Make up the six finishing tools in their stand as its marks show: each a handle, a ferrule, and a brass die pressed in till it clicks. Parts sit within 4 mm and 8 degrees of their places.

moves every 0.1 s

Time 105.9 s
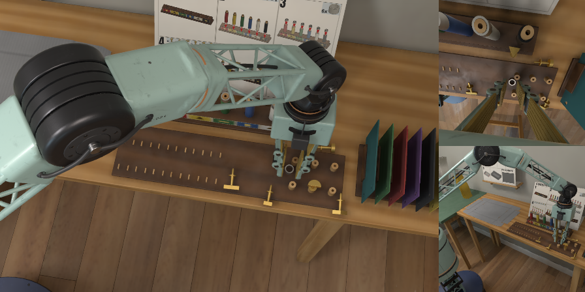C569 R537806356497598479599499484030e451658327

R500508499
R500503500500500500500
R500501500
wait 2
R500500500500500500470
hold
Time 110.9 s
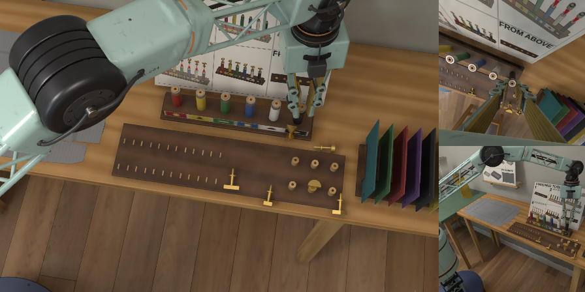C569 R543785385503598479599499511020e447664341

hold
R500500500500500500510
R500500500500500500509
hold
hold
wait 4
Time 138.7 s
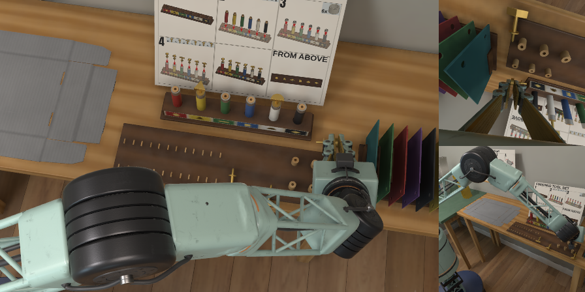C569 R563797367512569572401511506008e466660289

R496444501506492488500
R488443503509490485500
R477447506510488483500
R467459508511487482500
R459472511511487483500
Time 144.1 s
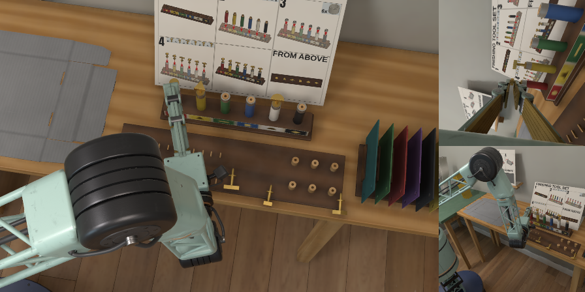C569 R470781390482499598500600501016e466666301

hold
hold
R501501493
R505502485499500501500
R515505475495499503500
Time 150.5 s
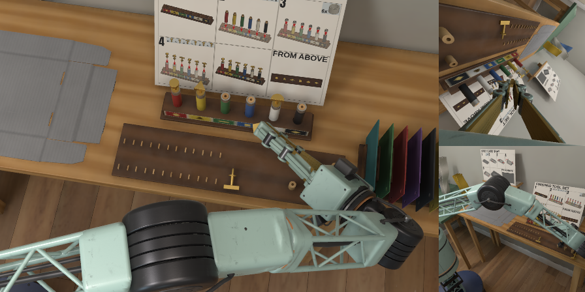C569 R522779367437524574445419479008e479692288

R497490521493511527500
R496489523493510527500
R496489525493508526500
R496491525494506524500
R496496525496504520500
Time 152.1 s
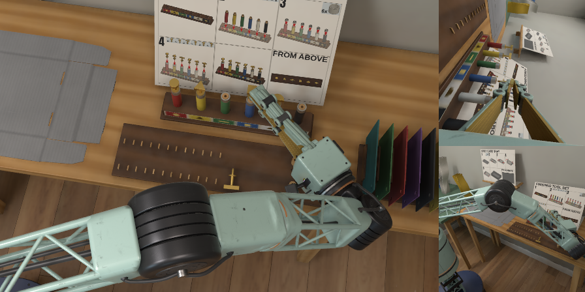C569 R519776385442500582500400500008e480700296

R500505500
R500506500
R500505500
R500505500499500500500
R500506500
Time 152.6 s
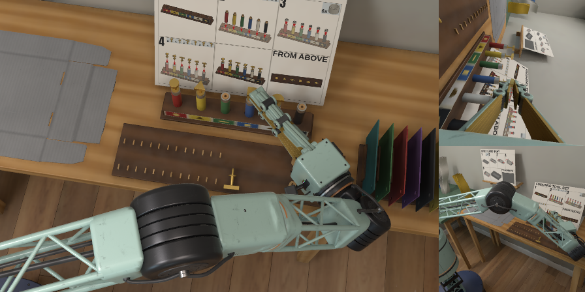C569 R519779385442500582500400500008e480702297

R500507500
R500507500500500500500
R500508501
R500510501
R500510500
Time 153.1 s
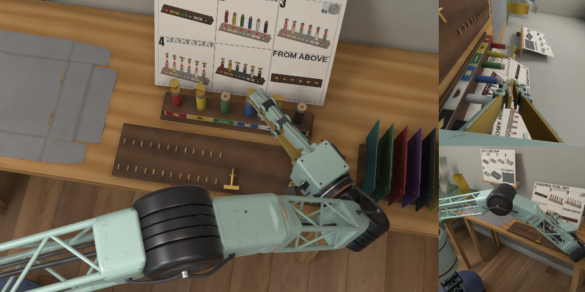C569 R519781386442499581501400499008e481705297

hold
hold
R500503501
R500502501
hold
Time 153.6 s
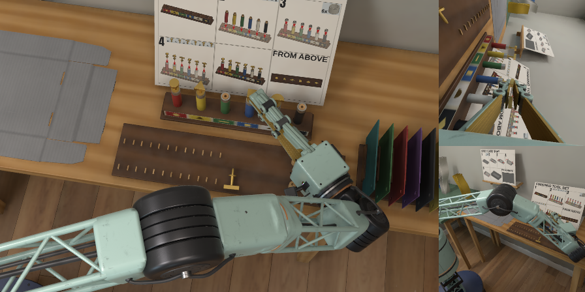C569 R519781386442499581501400500008e481705297

hold
R500500500500500500500
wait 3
R500500500500500500510
R500500500500500500508
hold
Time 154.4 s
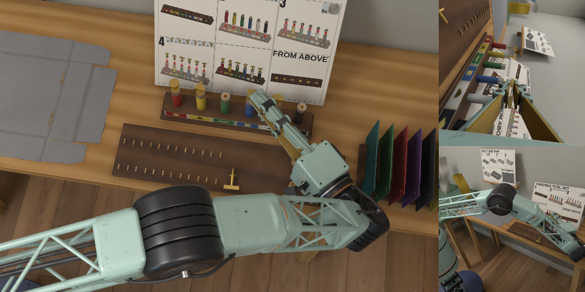C569 R519781386442500581501400500014e480704297

hold
hold
hold
R504502495
R508502489
R513502482500504500500
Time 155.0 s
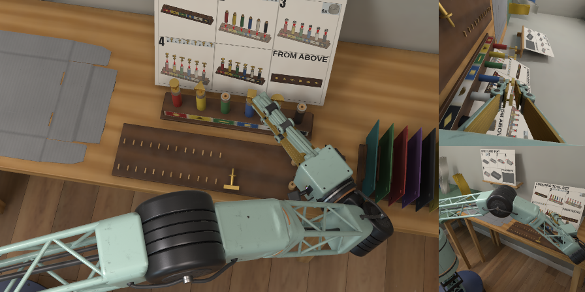C569 R521782382442500582501400500016e481706295

R516502479502509500500
R517503478504517501500
R517505481504524501500
R514503484501528499500
R514504485497528497500
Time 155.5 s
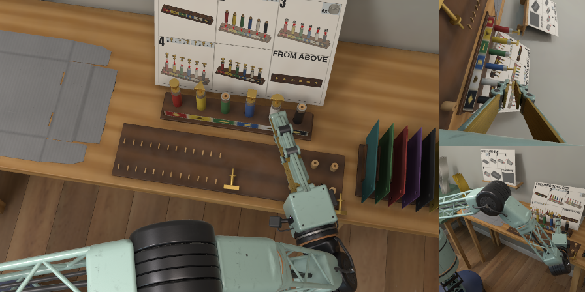C569 R530784372479494598500400494016e481695282

R513504486494527495500
R513504486490526493500
R511504488486524492500
R511504488484522492500
R511505488481520491500
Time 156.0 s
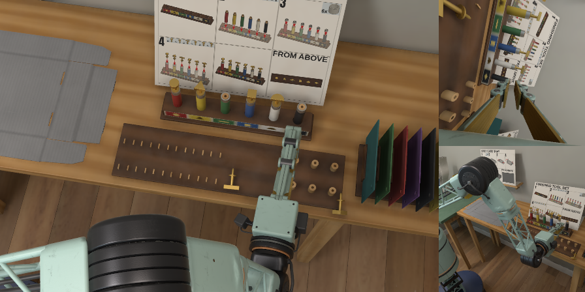C569 R536787364526512596487402515016e472669278

R511504488478518490500
R510503489476517490500
R511504489475516491500
R511504488474514492500
R512504488473513493500
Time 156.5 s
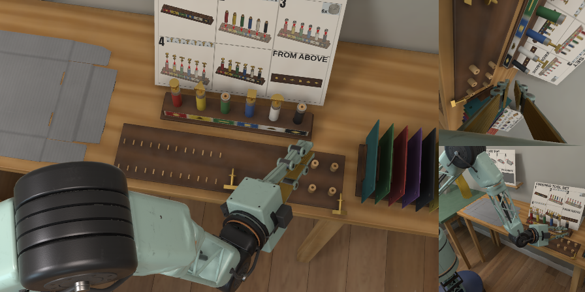C569 R542789357555539573481420557016e458646286

R512504488471512494500
R513504487471511496500
R513503487472510499500
R513503487474509501500
R512503488477508504500
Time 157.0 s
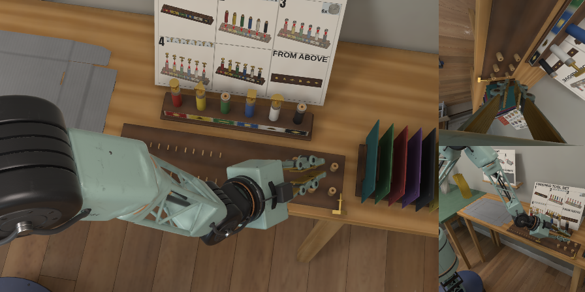C569 R548792349566564540488456589016e444633298

R514503487481507507500
R515503486483506509500
R518504484486505513500
R520506482489505517500
R523507477492504518500
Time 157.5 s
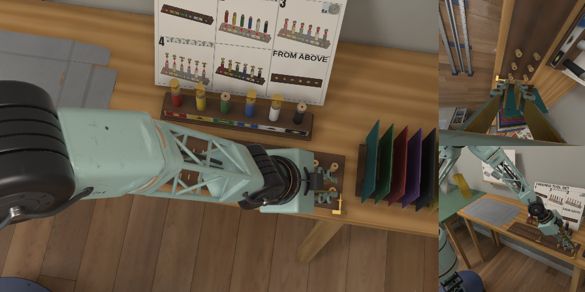C569 R555796340550585517503478598016e442632301

R524508474495503518500
R525509471499503516500
R523511478502501513500
R517511486504500508500
R511510492503500503500
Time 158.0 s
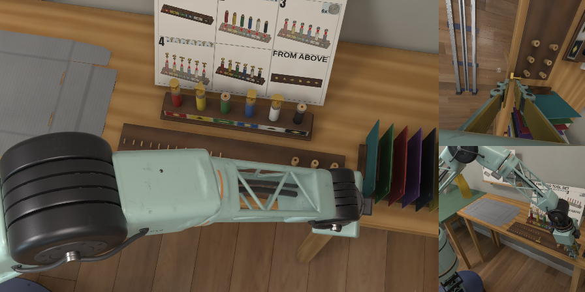C569 R566801328528595517511479597016e454644293

R506507498
hold
hold
hold
R500500500500500500500
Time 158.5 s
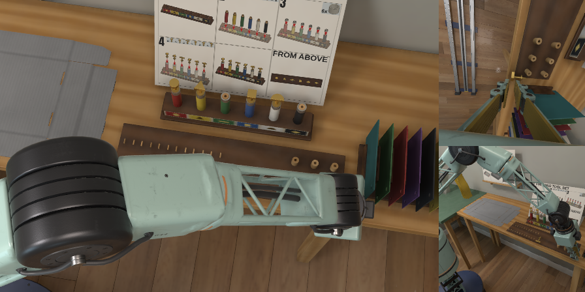C569 R567802328528594518511478597016e456645292

hold
hold
R502503501
R503507502499499500500
R504511503
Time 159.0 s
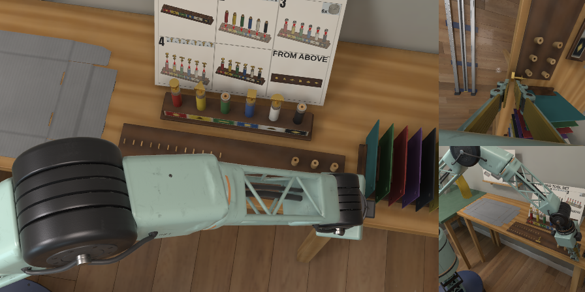C569 R567805329528595517510479597016e457647293

R504512503
R503511502
R502509501
hold
hold
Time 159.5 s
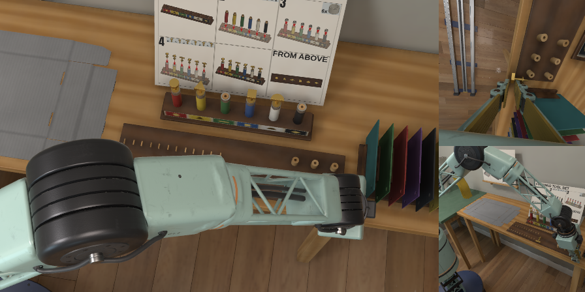C569 R569809329528595517510479597016e459651294

hold
hold
R500500501500500500484
hold
R500500500
hold
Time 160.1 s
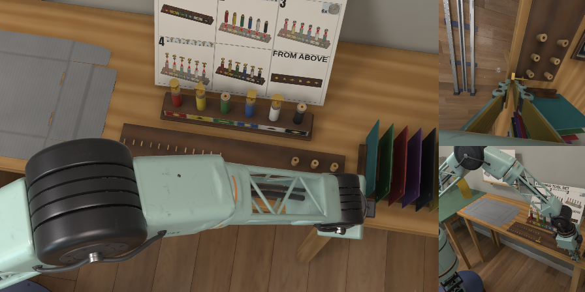C569 R569809330528594517510479597008e459651294

hold
hold
R500494500
R499487501501501501500
R495482507504507503500
R492484514508513507500
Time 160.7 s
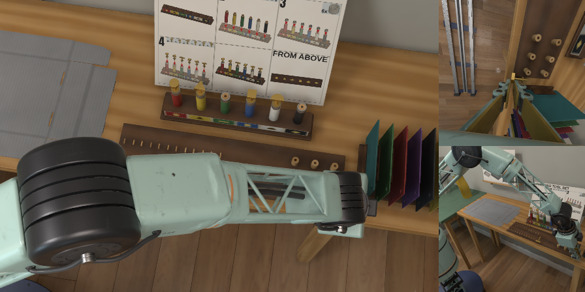C569 R568804331527594519514477596008e457648294

R489486518511518510500
R489486518513520512500
R490487518513521513500
R491489517514522514500
R491492515514522515500
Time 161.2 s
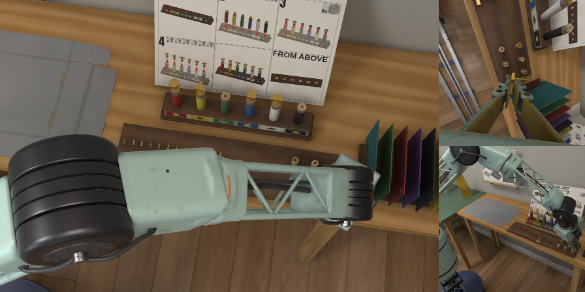C569 R562797340517594530555466576008e456646293

R492492514515521516500
R492492513515521517500
R492492512514521517500
R493492512514520517500
R493493513514519518500
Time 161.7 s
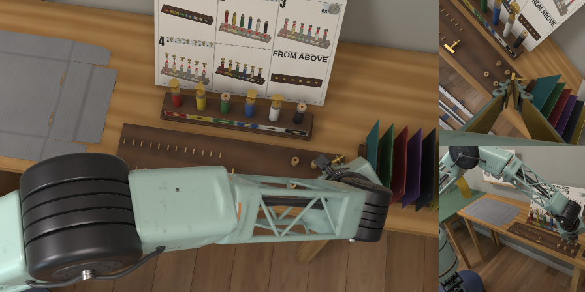C569 R558792347506588547588473539008e459649289

R493494512514519519500
R493494511514519520500
R494493512514518520500
R493493512514517521500
R493494512513516522500
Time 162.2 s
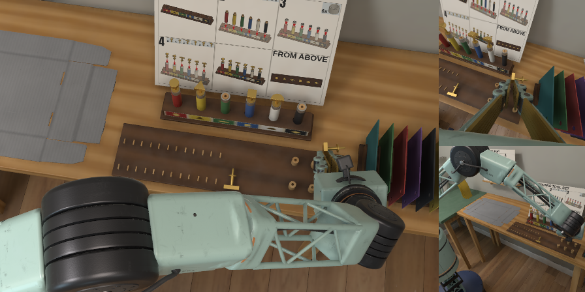C569 R554789354497577563600500505008e463654284

R494494511514516522500
R494493511514515523500
R493493511514515523500
R493494512513514524500
R492493512513513524500
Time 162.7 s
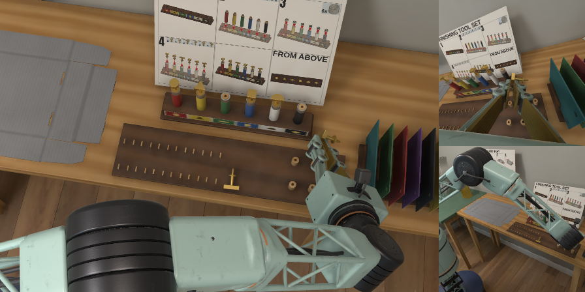C569 R550785361490556582586546479008e468662280

R493493512514511524500
R493492513514511525500
R492492513514510526500
R491493514514509526500
R491492515514508526500
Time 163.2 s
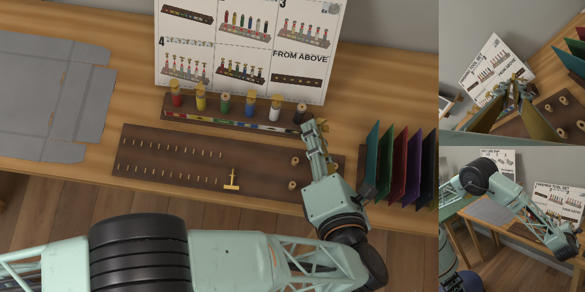C569 R546781368488531594551583479008e473671279

R490492517514507526500
R489492517513505525500
R490492517512503523500
R490493516510502519500
R491495515508501514500
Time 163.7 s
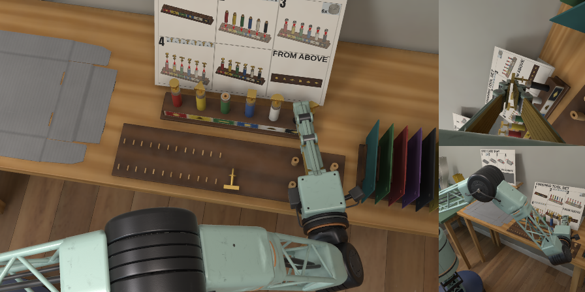C569 R540776377489507599510599495008e476679283

R492498512505500509500
R495502508503500506500
R497502504
hold
hold
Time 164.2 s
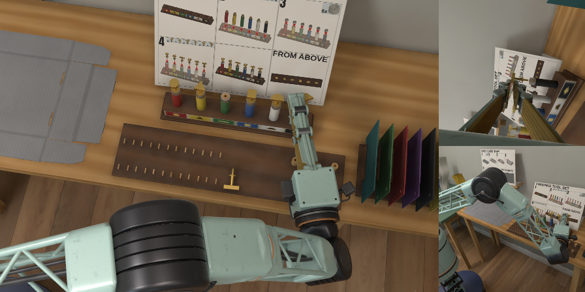C569 R538776381489500599500600500008e476682286

hold
hold
R500501500
R499502500501501500500
R499504500501502500500
R499505500
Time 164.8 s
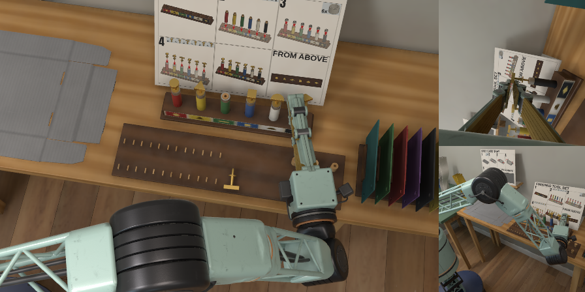C569 R537777381491499600500600501008e476682286

R500505500
R500505500
R500506500
R500507500
R500508500
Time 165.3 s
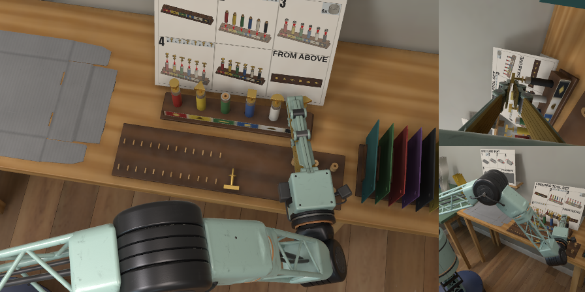C569 R537780381491499600500600501008e477685286

R500507500
R500509500
R500510500
R500510500
R500508500
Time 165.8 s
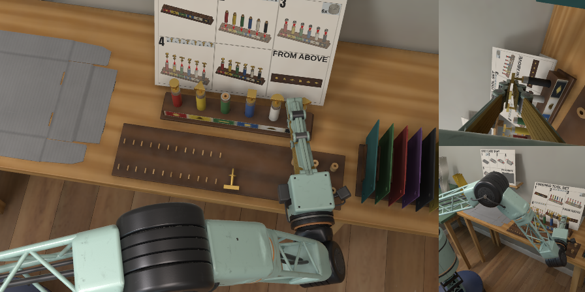C569 R537781381491498600501600502008e478687286

R500505500
R501503501
R500502501
R500502500
hold
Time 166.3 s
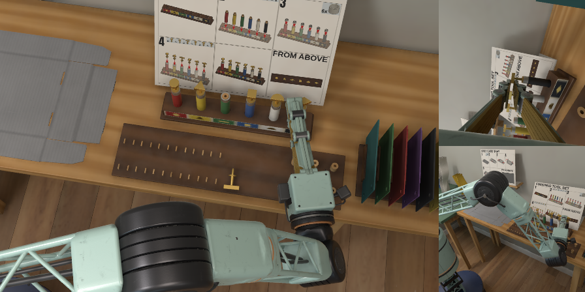C569 R537781381491499600500600501008e478686286

hold
R500500500500500500500
hold
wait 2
R500500500500500500510
R500500500500500500508
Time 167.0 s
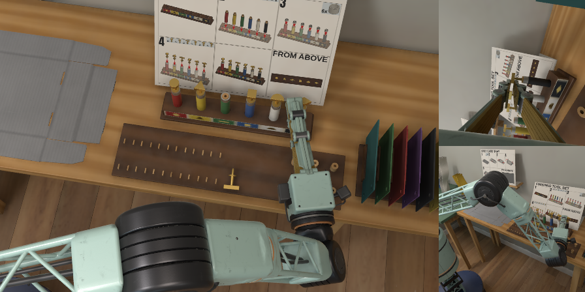C569 R537781381491499600500600501013e478686286

hold
hold
hold
hold
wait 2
R501502493499500500509
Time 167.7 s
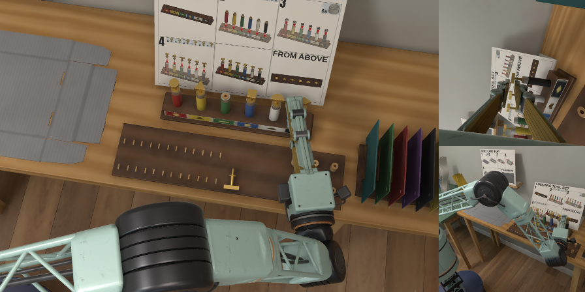C569 R537781381491499600500600501016e478686286

R500503485499500499500
R494506476498499493500
R485510472496497486500
R480512470494495479500
R478512471492494474500
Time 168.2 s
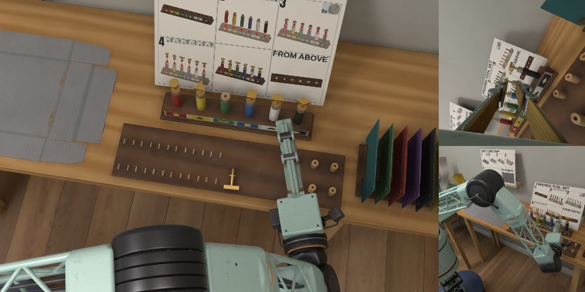C569 R531786367489508599525597495025e477681278

R478512475490494472500
R479511477490493472500
R480511479489492471500
R482511480489493471500
R481510480489493471500
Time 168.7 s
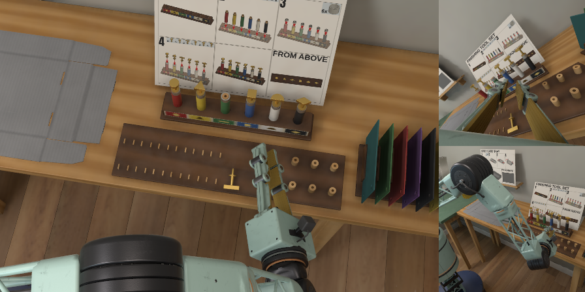C569 R520792355491530595571568485025e471666271

R481511479489493472500
R480511478489493472500
R480512478489493472500
R478512478490494474500
R478513479491494476500
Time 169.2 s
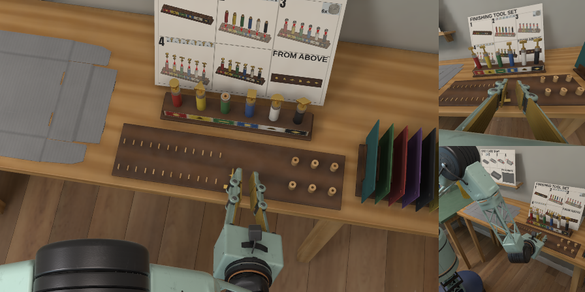C569 R509799343503547588597521485025e463651267

R479513480492495481500
R482513483493496486500
R488512491495497492500
R493509499497498497500
R497505502
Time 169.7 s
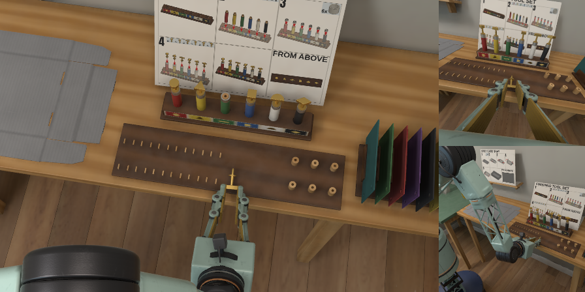C569 R502805338509553585599500489025e461647265

R499501501
hold
hold
hold
R500500500500500500517
hold
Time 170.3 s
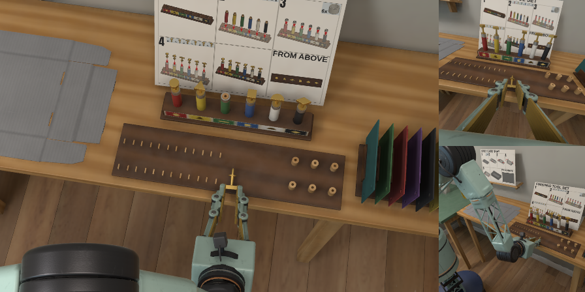C569 R502805338509553584599501489025e460647266

hold
hold
hold
R500502503
R501504506500500499500
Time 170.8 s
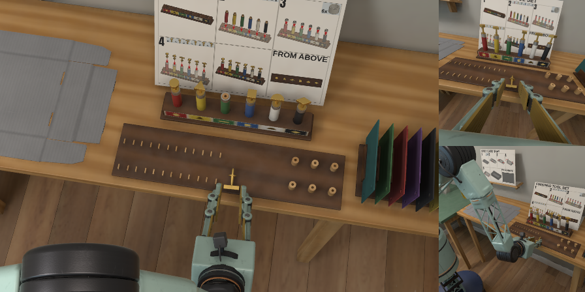C569 R502805338509553584599501489042e461647266

R501506510
R501507511
R501506510
R501504507
R500502503
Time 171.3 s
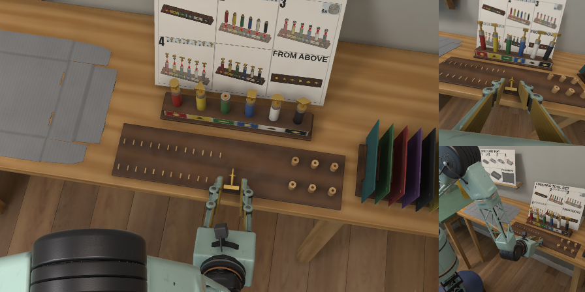C569 R503808343509553584599500490042e462650270

hold
hold
R500501500500500500490
R500501500500500500490
R500501500500500500490
R500501500500500500490
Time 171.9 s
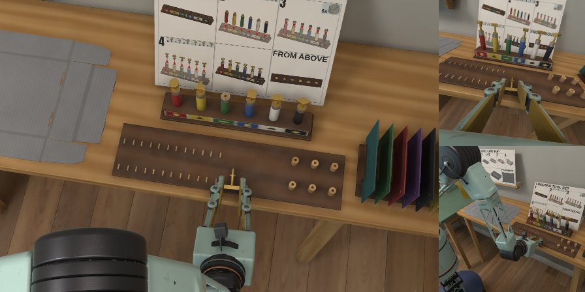C569 R503808344509553584599500489035e462650270

R500501500500500500490
R500501500499500500490
R500501500499500500490
hold
hold
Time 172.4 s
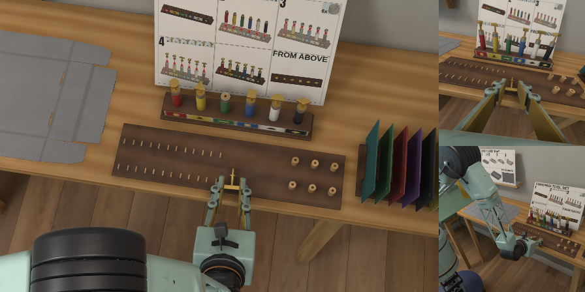C569 R503808344509553584599500489035e462650270

hold
R500494500
R500486500500499498500
R499477499499494493500
R500473499498490488500
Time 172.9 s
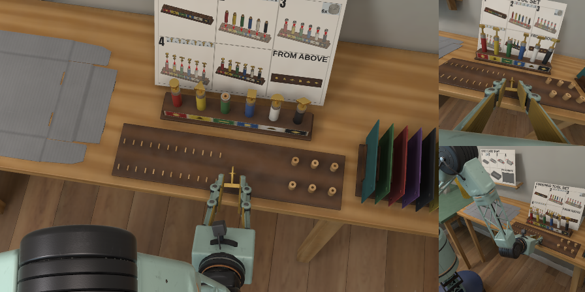C569 R503803343509553584600495493035e459645270

R500470500498486484500
R500470501498483480500
R500472501498481479500
R500474501498481478500
R500477502498481478500
